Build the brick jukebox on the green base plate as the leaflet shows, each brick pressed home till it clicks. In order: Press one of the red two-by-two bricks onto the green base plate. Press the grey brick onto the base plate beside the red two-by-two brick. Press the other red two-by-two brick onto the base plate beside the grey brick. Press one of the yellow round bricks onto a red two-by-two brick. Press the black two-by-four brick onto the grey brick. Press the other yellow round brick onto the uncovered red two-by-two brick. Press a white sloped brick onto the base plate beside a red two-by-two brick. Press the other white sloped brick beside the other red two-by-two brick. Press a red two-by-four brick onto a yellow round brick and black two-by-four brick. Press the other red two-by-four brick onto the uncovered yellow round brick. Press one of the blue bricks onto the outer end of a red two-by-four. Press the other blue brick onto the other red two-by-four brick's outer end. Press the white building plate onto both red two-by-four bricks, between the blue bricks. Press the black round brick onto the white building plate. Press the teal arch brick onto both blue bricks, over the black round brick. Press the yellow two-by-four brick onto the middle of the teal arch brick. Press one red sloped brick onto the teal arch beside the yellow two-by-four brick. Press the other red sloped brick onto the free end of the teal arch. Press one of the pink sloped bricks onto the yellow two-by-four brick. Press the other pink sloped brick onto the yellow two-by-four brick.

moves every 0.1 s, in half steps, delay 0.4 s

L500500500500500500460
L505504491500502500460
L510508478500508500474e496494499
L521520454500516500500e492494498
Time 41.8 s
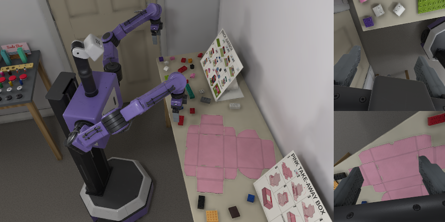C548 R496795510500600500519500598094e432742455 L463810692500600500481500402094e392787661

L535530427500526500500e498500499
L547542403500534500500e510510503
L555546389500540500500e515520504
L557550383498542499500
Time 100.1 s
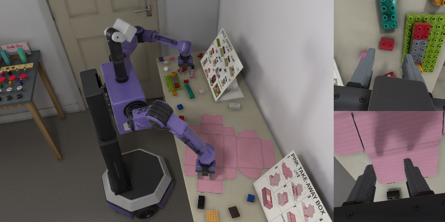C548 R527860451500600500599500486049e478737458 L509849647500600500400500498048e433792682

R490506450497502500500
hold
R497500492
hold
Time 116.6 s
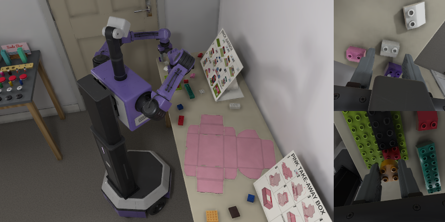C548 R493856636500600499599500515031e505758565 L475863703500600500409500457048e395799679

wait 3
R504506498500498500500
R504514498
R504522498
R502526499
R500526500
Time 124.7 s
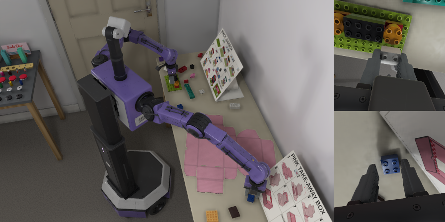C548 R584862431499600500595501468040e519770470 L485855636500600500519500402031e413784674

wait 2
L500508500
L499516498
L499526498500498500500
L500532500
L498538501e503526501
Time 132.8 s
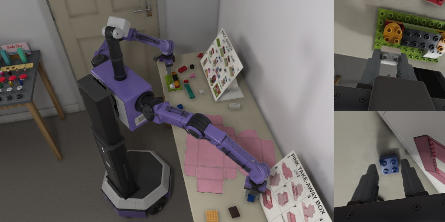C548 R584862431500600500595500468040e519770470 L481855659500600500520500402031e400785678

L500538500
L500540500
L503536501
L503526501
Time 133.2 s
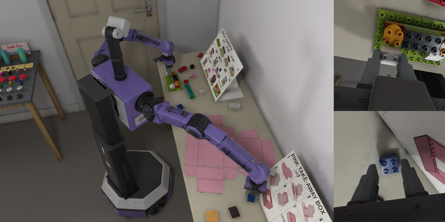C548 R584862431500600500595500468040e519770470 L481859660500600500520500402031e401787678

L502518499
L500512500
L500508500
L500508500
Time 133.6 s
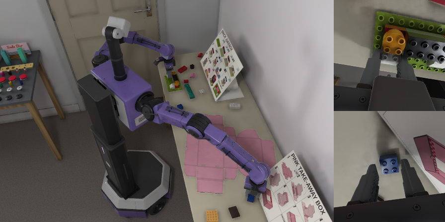C548 R584862431500600500595500468040e519770470 L481865660500600500520500402031e402790678

L500512500
L500518500
L500522500
L500524500
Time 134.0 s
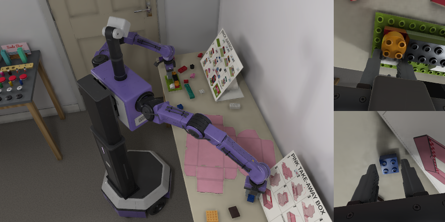C548 R584862431500600500595500468040e519770470 L481866660500600500520500402031e402791678

hold
hold
hold
L498512501
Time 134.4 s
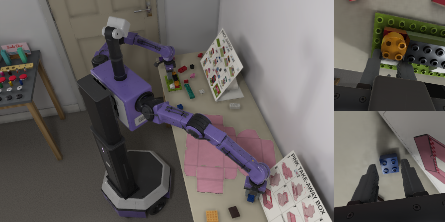C548 R583862431500600500595500468040e519770470 L481867660500600500520500402031e402791678

L498504501
L498502501
L500500500501500502517
hold
hold
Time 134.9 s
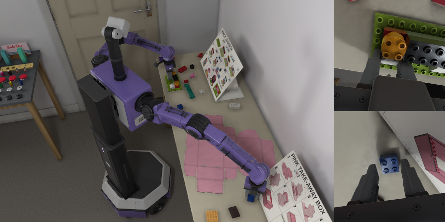C548 R583862431500600500595500468040e519770470 L481867660501600500520500402031e402791678

hold
L498498501
L498486501e496504502
L500466500
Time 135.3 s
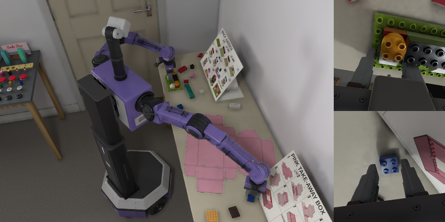C548 R584862431500600500595500468040e519770470 L481867660500600501519501402048e403790678

L500434500
L507408506500496500500
L528412525498482501500
L554438547498464501500e534474488
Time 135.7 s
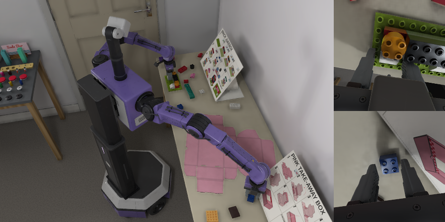C548 R584862431500600500595500468040e519770470 L481865660500600500520501402048e402790678

L575484566498450501500e560498482
L587522579500442500500e574516476
L590546582500442500500e586530468
L584554578502444499500e589534463
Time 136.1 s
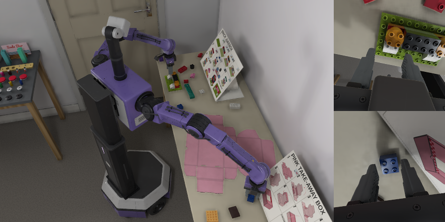C548 R583862431500600500595500468040e519770470 L485852663500600500528500404048e403784678

L566550559502458499500e572534466
L542542539501472497500
L522528521501484497500
L508516510
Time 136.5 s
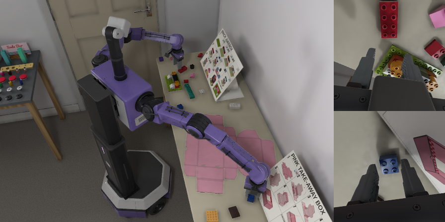C548 R584862431500600500595500468040e519770470 L499857676499600499557500418048e417787673

hold
L500504500502500499500
L500502500
hold
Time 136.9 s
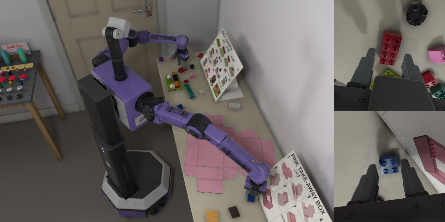C548 R584862431500600500595500468040e519770470 L505862681500600499567500426048e423791669

hold
L500512500
L500524500
L500536500
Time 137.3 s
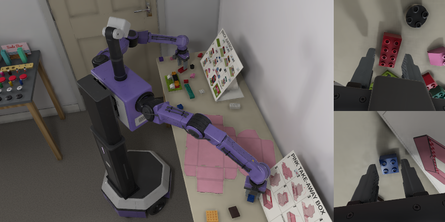C548 R584862431500600500595500468040e519770470 L505862681500600500567500426048e423791669

L500538500
L500530500
L500520500500500500460
L500510500500500500460
L500504500500500500461
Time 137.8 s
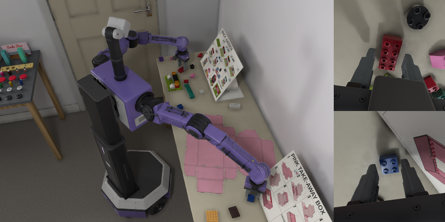C548 R584862431500600500595500468040e519770470 L505866681500600500567500426048e424793669

hold
L500500500500502500500
L502492499500508500500
L503480497500518500500
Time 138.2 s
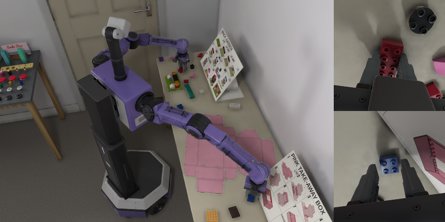C548 R584862431500600500595500468040e519770470 L505869681500600500567500426031e425794669

L508470494500538500500e499498498
L514466492500558500500e507500495
L518468492500576500500e514504492
L523474493500584500500e519506488
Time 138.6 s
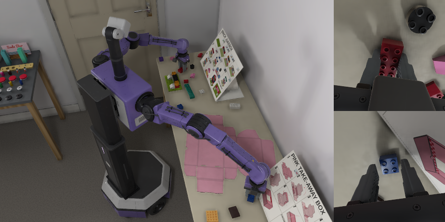C548 R584862431500600500595500468040e519771470 L505868681500600500564500423031e425793669

L522478491500586500500
L520478490500588500500
L510476483500588500500
Re500498500 L500476478500588500500e493500505
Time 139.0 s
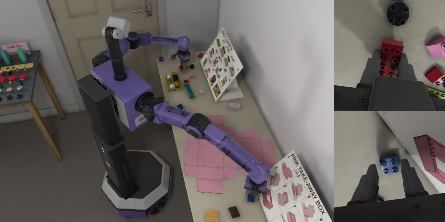C548 R584862431500600500595500468040e519770470 L508863679500600500531500405031e426794668

L486476471500588500500e476500514
L472478464500588500500e466500523
L457478455500588500500e456496529
L446480449500588500500e444500532
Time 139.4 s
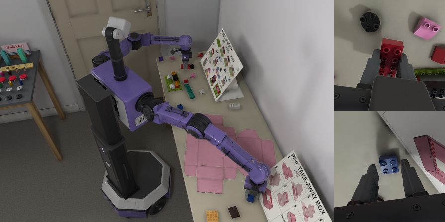C548 R584862431500600500595500468040e519770470 L510859677500600500481500402031e427793667

L438478446498588501500e440500532
L435478443498588501500e442502528
L433486443499586503500
L438492446501582502500
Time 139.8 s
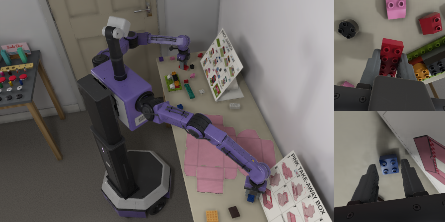C548 R584862431499600500595501468040e519770470 L504856670500600501436501423031e421793671

L452508457499562503500
L467520473498540501500
L483522485498520501500
hold
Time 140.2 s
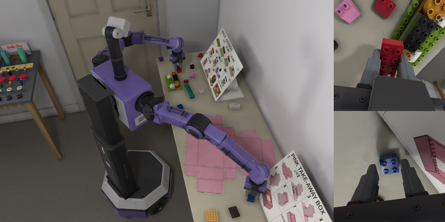C548 R584862431500600500595501468040e519770470 L494853661501600501407501463031e411794675

hold
hold
hold
hold
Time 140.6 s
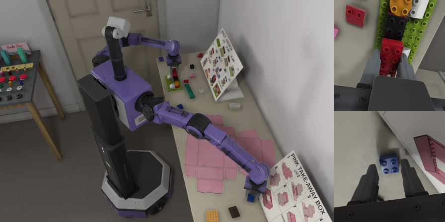C548 R584862431500600500595500468040e519770470 L490856657500600500402500480031e408795676

hold
L500502500
L502504499500502500500
L502506499
L500508500
L500508500
L500508500
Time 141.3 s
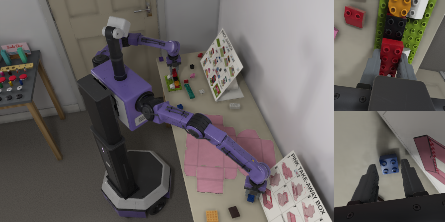C548 R584862431500600500595500468040e519770470 L490856657500600500402500480031e408795676

L500512500e502510499
L500518500e497516499
L500522500
L500526500
